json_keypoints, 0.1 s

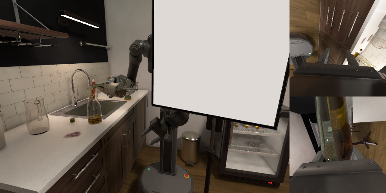R 404 -310 1181, 99 3 -15, -15 5 -99, 77. L 548 -38 971, -14 -71 -69, 20 -70 68, 55. Camera 1213 131 1359, -94 -26 -24, -26 96 -1
{"right": {"points": [285.4, -313.7, 1198.3, 411.2, -312.9, 1228.9, 397.0, -307.7, 1132.8]}, "left": {"points": [564.4, 47.8, 1054.1, 555.3, -63.8, 996.9, 540.6, -11.2, 945.7]}}

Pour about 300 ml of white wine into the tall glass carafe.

{"right": {"points": [284.8, -313.0, 1199.7, 409.8, -311.9, 1225.7, 397.3, -307.4, 1139.5]}, "left": {"points": [564.0, 48.1, 1054.3, 555.0, -63.5, 997.2, 540.2, -10.9, 945.9]}}
